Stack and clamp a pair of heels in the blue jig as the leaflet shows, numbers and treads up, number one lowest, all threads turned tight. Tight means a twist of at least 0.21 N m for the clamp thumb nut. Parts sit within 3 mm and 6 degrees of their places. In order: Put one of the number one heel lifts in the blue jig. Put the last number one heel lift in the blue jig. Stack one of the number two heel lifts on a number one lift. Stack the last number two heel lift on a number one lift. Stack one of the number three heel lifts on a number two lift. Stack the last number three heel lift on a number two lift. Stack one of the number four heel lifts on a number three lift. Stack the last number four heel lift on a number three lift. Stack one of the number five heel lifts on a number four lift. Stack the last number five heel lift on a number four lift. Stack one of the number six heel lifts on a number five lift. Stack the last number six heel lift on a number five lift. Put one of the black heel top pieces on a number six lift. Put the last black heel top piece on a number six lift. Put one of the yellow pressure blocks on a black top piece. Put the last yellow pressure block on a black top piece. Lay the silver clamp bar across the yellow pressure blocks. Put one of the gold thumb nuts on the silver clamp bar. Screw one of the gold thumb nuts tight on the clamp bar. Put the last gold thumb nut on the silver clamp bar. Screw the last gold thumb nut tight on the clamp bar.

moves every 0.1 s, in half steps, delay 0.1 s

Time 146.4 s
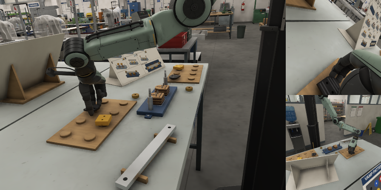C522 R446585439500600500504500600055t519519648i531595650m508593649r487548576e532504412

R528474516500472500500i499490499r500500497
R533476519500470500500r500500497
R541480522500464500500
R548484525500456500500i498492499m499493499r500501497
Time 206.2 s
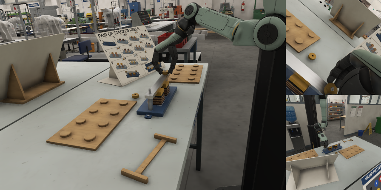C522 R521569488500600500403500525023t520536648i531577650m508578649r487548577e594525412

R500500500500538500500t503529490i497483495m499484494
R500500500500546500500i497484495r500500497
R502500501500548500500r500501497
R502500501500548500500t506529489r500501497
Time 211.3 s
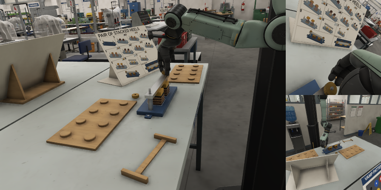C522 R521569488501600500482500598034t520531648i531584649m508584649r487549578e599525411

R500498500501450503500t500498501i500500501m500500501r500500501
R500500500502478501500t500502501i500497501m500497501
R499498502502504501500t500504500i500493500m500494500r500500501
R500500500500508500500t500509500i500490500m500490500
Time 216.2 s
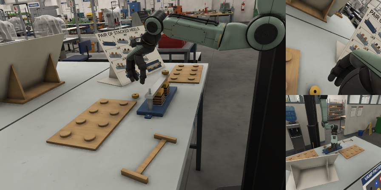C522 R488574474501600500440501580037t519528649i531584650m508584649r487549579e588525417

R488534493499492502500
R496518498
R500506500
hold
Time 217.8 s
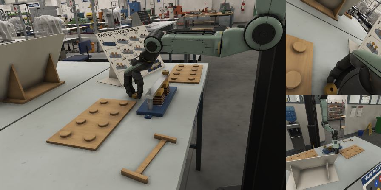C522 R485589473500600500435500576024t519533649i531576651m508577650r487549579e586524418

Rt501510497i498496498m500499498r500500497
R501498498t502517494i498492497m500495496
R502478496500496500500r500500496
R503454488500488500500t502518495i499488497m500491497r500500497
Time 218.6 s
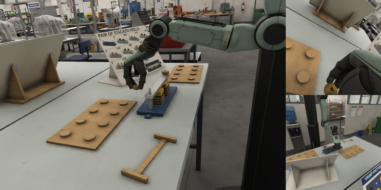C522 R488574462500600501420500561022t519535648i532576651m508577649r487549573e593525415

R541444405498448499500r500501497
R540446406498450499500
R536456416498454499500r500501497
R531472428496460498500
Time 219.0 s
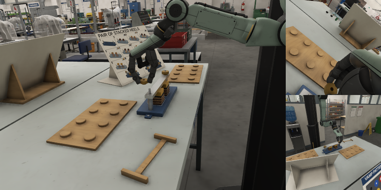C522 R497562441500600502403499526022t519535648i532576651m508577649r487550570e606524410

R518500453496472498500
R507522479496484498500r499501499
R501518494
R501506498
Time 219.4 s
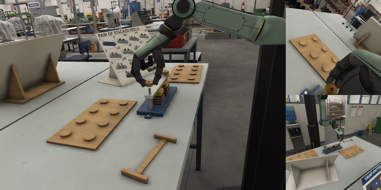C522 R501562433500600500400500508022t519535648i532576651m508577649r486551567e611523409

hold
hold
R500500500
R500502500
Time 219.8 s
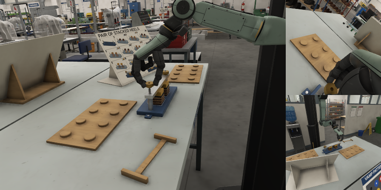C522 R501562433500600500400500508022t519535648i532576650m508577649r486551567e611523409

R499504502
R502506501
R500508500
R500510500
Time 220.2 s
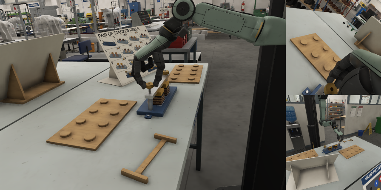C522 R501564433500600500400500508022t519535648i532576650m508577649r486551567e611523409

R500510500
R500510500
R500510500
R500510500
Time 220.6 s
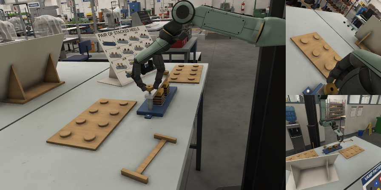C522 R501566433500600500400501508022t519535648i532576650m508577649r486551567e611523408

R501508498t502513497i498491498m499494498
R503504499t501504499i499497499m500498499
R502502501t500499500i500501500m500501500
hold
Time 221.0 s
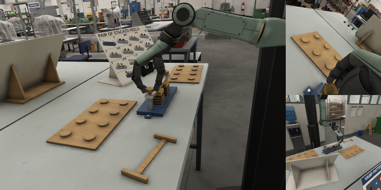C522 R501567433500600500400500508024t519534649i531577651m508577650r486551567e612523408

Ri500501500m500501500
R500500500t500499500i500501500m500501500
Rt500497500i500503500m500503500
Rt500493500i500508499m500507500r500499504
Rt500490500i499511499m500510500r500499506
Rt500493500i499508499m500507500r501499506
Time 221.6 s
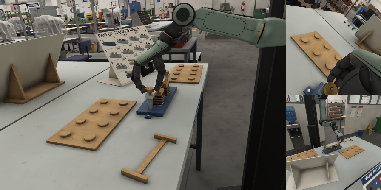C522 R501568433500600500400500508032t519530649i532581651m508582650r486551568e612523408

Rr501499507
Rr500499506
Rr500499505
Rr500499503
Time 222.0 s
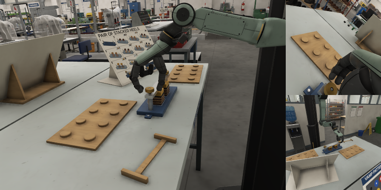C522 R501567433500600500400500508046t519524649i531589650m508589650r487549577e612523408

hold
hold
R478506486
R456512475
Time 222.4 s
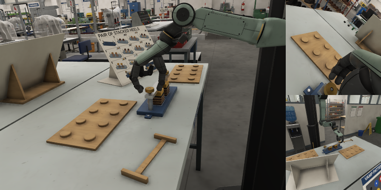C522 R500568433500600500400500508047t519523649i531589650m508589650r487548580e612523408

R453508482
R460500496
R466498507t499507499
R473498517501498503500t497510499
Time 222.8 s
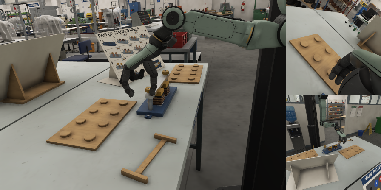C522 R492569429501600500400501509054t523516649i531589650m508589650r487548580e605524412

R480498526t494511499
R489500530t491509499
R499500532t488506499
R513502530t487499500
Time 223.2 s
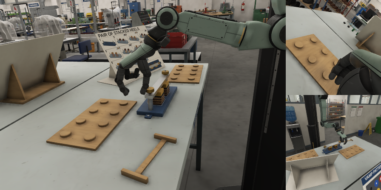C522 R488569433500600500400500508039t525531648i531589650m508589650r487548580e600524413

R524502521t490494500
R528502512t494490501
R529502499t498488501
R526502490t502488502
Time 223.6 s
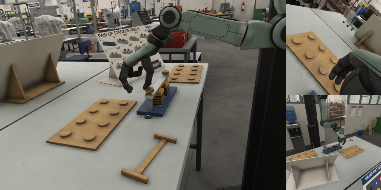C522 R491569437500600500400500508038t512532647i531589650m508589650r487548580e602524412

R521502481t505489502
R513502475t508492502
R502502470t511496502
R491502470t514501501
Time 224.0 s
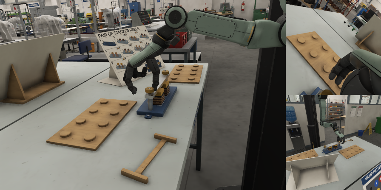C522 R495569434500600500400500507054t509516648i531589650m508589650r487548580e606524410

R481502479t514507501
R472500488t512512500
R471498501t506515499
R476498511t501516499
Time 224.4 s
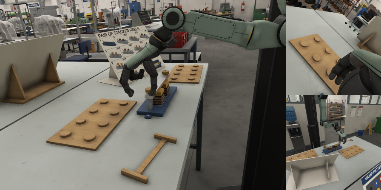C522 R491569430500600500400500508055t526514650i531589650m508589650r487548580e605524412

R482498521t497513499
R491500526t495509499
R501500529t493504499
R510500528t491499500
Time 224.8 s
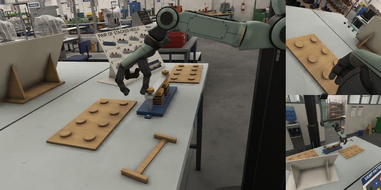C522 R488569433500600500400500508038t529532648i531589650m508589650r487548580e600524413

R519502521t489494501
R528502512t489490501
R532504501t492487501
R531504489t496483502
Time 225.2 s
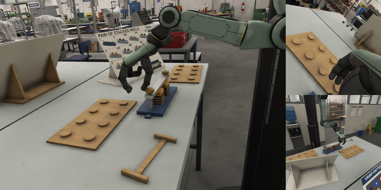C522 R491568437500600500400500508033t516537646i531589650m508589650r487548580e602524412

R524504480t501482502
R516504472t505484503
R504502467t509489502
R491500470t513497502
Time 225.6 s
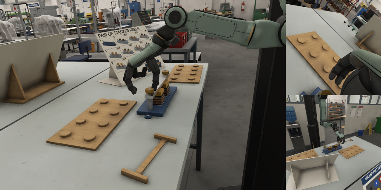C522 R495569434500600500400500507054t508516648i531589650m508589650r487548580e606524410

R481500479t514504501
R474500489t512510501
R473500501t508514500
R476498511t503516499
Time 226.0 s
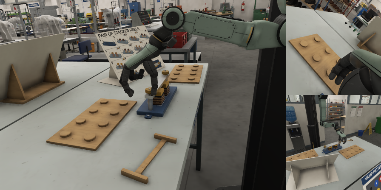C522 R491569430500600500400500508059t525510649i531589650m508589650r487548580e605524412

R481498520t498516499
R491500526t496511499
R500500530t494508499
R510500528t491502500
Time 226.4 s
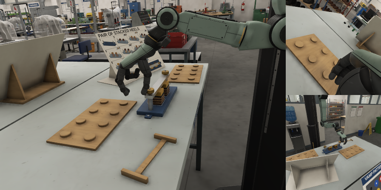C522 R488569433500600500400500508040t530530648i531589650m508589650r487548580e600524413

R519500521t490497500
R528502512t488493501
R530502500t490488501
R531504489t494484502
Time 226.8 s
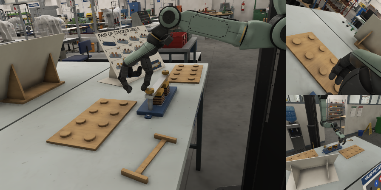C522 R491569437500600500400500508032t518538646i531589650m508589650r487548580e602524412

R528504481t499482503
R522504475t504482503
R514504478t508485502
Rt512493501
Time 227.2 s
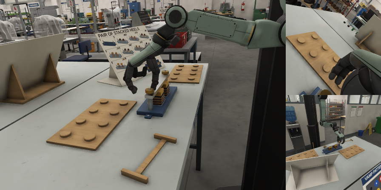C522 R496569434500600500400500507051t508519648i531589650m508589650r487548580e606524410

Rt512499501
Rt510503501
Rt507506500
Rt505508500
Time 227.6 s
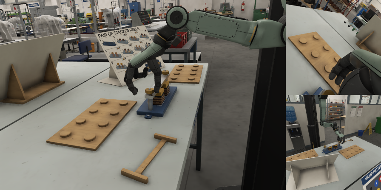C522 R496569433500600500400500508057t520513649i531589650m508589650r487548580e607524410

R498500495t503510500
R490500487t502511500
R482500481t501512499
R476500485t501514499
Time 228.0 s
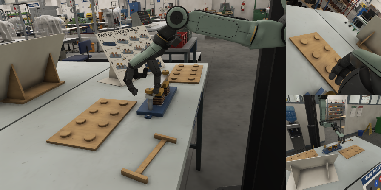C522 R495569431500600500400500508055t523515650i531589650m508589650r487548580e607524410

R473498493t499515498
R472498505t497515498
R474498515t494512498
R483500523t493506499
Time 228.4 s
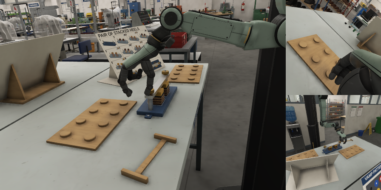C522 R490569430500600500400500508043t527527648i531589650m508589650r487548580e604524412

R493500527t491502500
R503500528t493497501
R514500523t494493501
R521502516t496492501
